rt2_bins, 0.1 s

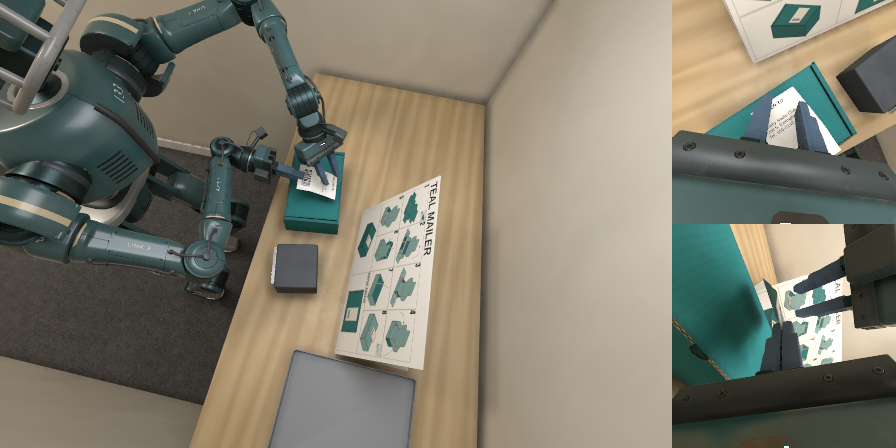R 478 83 928, 98 -5 -18, 18 0 98, 0. L 561 86 946, 38 -31 -87, -64 -77 0, 28. Base. Camera 622 -357 1655, -3 40 -92, 98 17 4

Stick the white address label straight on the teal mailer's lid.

0 128 128 121 128 128 128 255 128 128 128 128 128 128 189 128 128 128
